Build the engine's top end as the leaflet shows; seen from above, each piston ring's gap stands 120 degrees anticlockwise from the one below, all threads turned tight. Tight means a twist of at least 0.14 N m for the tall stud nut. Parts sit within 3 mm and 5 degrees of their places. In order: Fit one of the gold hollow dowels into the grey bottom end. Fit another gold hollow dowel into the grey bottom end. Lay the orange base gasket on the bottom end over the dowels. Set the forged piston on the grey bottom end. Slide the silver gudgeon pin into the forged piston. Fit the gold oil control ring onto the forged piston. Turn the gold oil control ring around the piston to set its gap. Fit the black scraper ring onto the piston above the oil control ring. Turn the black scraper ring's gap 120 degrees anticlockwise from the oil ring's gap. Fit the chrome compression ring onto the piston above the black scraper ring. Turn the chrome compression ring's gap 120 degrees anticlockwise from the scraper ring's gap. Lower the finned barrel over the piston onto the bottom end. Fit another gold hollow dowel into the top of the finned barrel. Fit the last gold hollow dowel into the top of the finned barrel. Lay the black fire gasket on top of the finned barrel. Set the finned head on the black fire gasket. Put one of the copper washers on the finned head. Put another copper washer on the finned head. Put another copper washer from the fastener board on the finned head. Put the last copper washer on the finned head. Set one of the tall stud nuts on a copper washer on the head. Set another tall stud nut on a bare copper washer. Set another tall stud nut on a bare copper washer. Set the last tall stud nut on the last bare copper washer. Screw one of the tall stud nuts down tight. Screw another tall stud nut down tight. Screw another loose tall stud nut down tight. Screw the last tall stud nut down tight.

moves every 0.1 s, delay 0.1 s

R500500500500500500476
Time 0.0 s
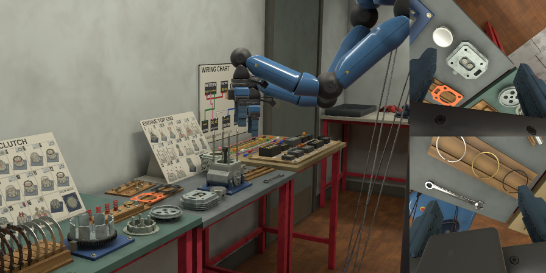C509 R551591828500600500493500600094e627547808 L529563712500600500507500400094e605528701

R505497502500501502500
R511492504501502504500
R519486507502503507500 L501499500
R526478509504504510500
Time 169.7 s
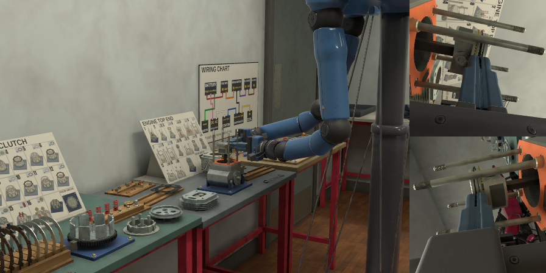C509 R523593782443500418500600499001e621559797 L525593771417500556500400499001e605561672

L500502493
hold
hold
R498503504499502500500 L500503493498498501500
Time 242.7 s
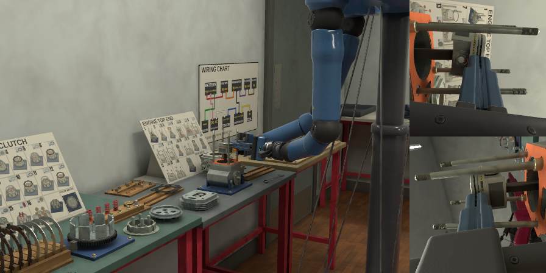C509 R523594782439486422489599491001e620559797 L526593772406494535510401510001e598563681

R499505500501501500500 L499503498
L498503499499498500500
L498503500
R499504499 L498503500500498499500
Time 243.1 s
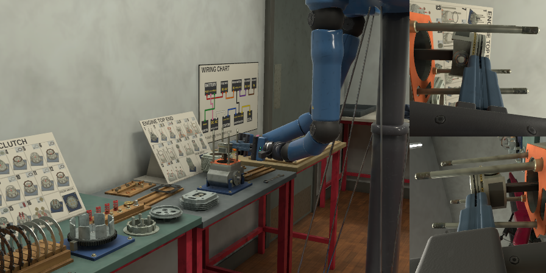C509 R523594782439485422488599491001e619559798 L526593772406494533510401511001e598563683

hold
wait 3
R499505499
L499503499499500499510
R499506499 L498503499499500499507
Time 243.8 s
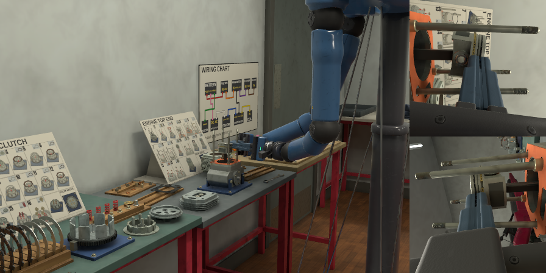C509 R523594782438485423488599491001e619559798 L526593772405494532510401511001e598563684

hold
L498502500
R499505499 L498499502500500498500
L498499503499500498500
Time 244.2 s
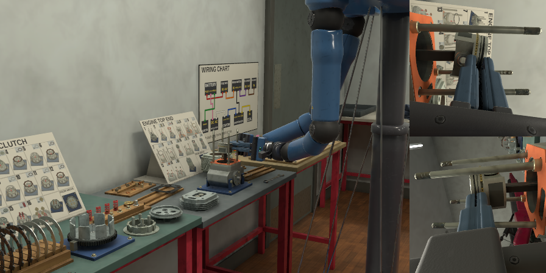C509 R523594782438485423488599491001e619559798 L526594772405495532509401512005e598563683

hold
L498499503500500499500
hold
hold
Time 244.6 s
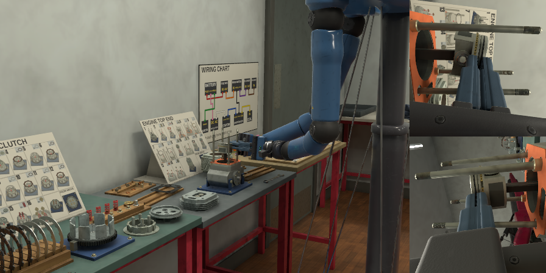C509 R523594782438485423488599491001e619559798 L526593773405497531507401512005e598563683

hold
hold
hold
L498499502500500501495
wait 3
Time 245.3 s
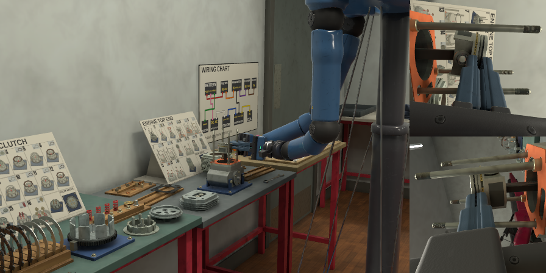C509 R523594782438485423488599491001e619559798 L526593773405497531508401513005e598563683

hold
hold
hold
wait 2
R499504499 L498501501501500500500
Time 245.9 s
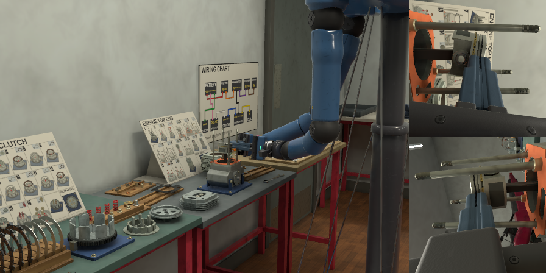C509 R524594782438485423488599491001e619559798 L526593773405496531508401513001e598563684

R499503499501500498500
R499502500 L498501500501500501500
R499501500500500499500 L498501500502500501500
hold
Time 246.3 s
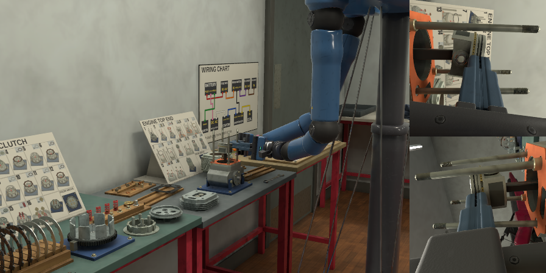C509 R524594782438486422489599491001e620559798 L526593773405495531509401512001e598563684

R499501500
hold
hold
R499500500502500499500 L498501499501501499500
R498500501503499498500 L498501498502502498500
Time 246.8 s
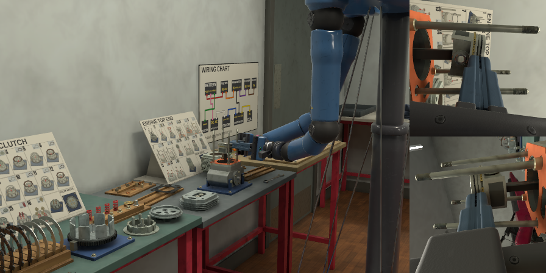C509 R523594782438486422490599491001e620559798 L526593773405494531509401510001e598563684

R498499501503499497500 L498501497502502497500
R497499501502499497500 L498501497502501497500
R497499501502499498500 L498501496502501497500
R497498502503499498500 L499500496502502497500
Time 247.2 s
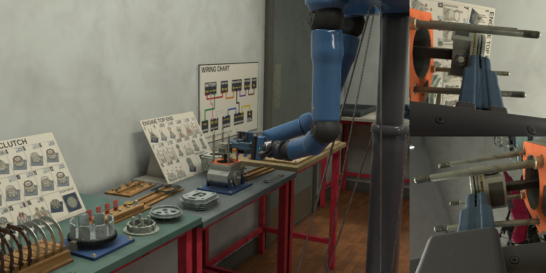C509 R523593782440492421494600494001e621559797 L525593772406496534506400506001e598563682

R497498503503499498500 L499500496503502498500
R497498503502499498500 L499500496503501498500
R498498503502500498500 L500500495502501497500
R498497503502500498500 L500500495502501498500
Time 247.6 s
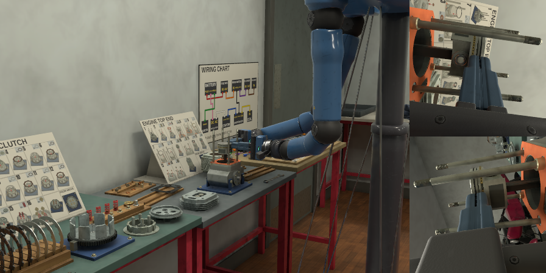C509 R523593782441497419498600498001e621559797 L525593772407499537502400502001e599562679

R498498503502500499500
hold
L501500496500499500500
hold
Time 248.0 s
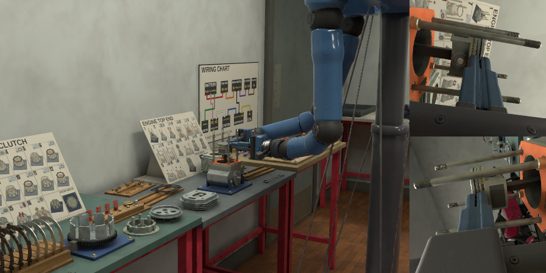C509 R522593782442499418499600500001e621560797 L525593771408499538501400500001e600562678

hold
R498499504500500500500 L501501496500500500500
R498499505500499500500 L501501495500501500500
R497499505500499500500 L500500495500501500500
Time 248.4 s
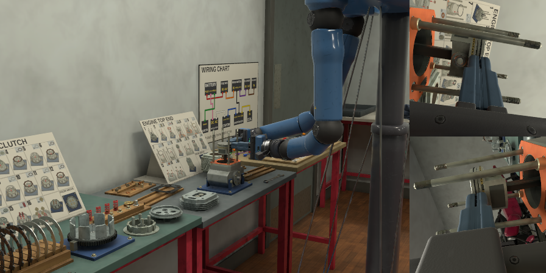C509 R522593782443499418500600500001e621559797 L525593771408499539501400500001e600562678

R497499505500499500500 L500501495500501499500
R498499505500499500500 L501501495500501499500
R498499505 L501501495500501500500
hold
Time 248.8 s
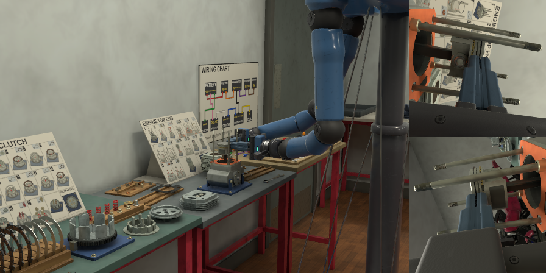C509 R522593782446499416500600499001e618558799 L524593771409500542500400500001e601562676

R498499505500501500500 L501501495
hold
hold
R498499505501501500500
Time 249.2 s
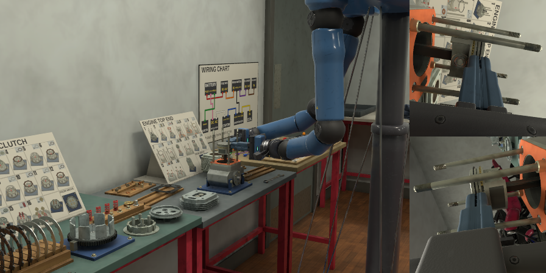C509 R522593782447500415500600499001e617558799 L524593771410500543500400500001e601562676

L501501495500500500500
R498500506501501500500
L501501495
R498500505 L501501495
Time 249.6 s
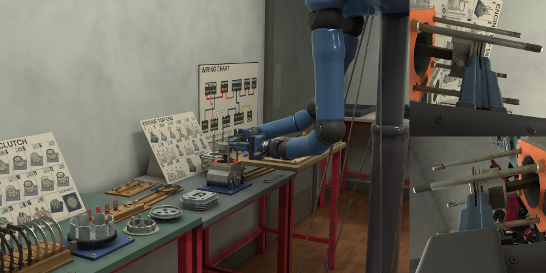C509 R522593782447501415501600500001e617558799 L524593771410500544500400500001e601562675

L501501495500499499500
L500501496
hold
hold
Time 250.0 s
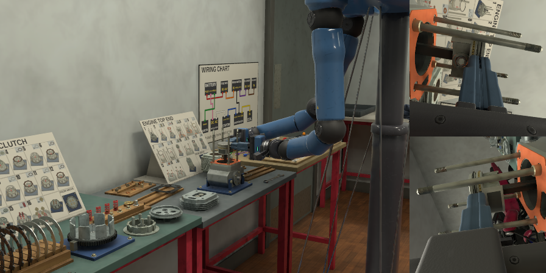C509 R521593784446501416500600501000e617558800 L525593770410501544499400500001e601562675

L500500499500500500500
hold
hold
hold
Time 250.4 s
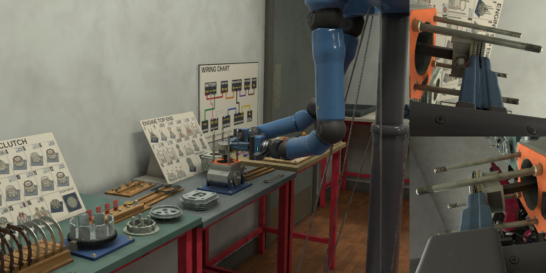C509 R521593783446501416500600501000e617558799 L525593770410501544499400500001e601562675

hold
R501503500
R502506500
R503507500
R502507500
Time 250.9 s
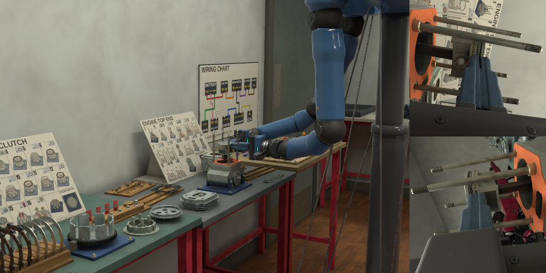C509 R522595784446501416500600501000e617558800 L525593770410501544499400500001e601562675

R501504500
R501501500
hold
hold
R501497498500502500510
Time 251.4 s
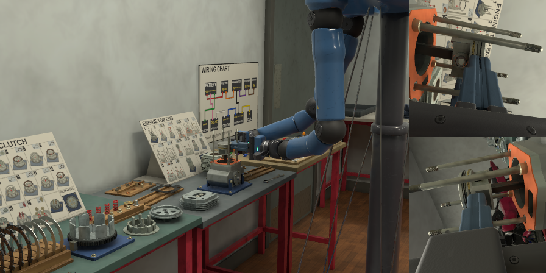C509 R522596784446501416500600501000e616558800 L525593770410501544499400500001e601562675

R502494498500505500507
R503493497500506500500
R503493497500505500500
R502494497500504500500
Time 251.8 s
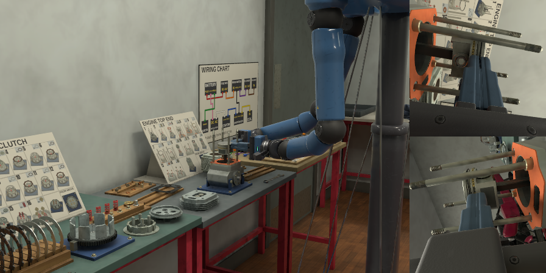C509 R523594783441501419501600501006e622560797 L525593770410500544499400500001e601562675

R501496498499504500500
R501498498499503500500
R500498498500503500500
hold
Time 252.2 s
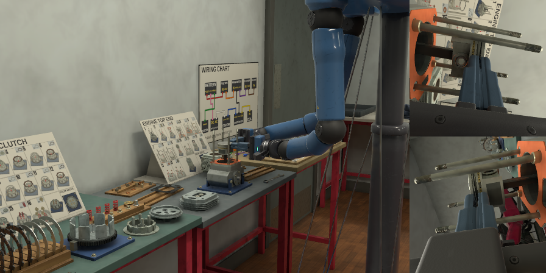C509 R524593782437500422501600500004e627561794 L525593770410500544499400500001e601562675

hold
R501500499
hold
hold
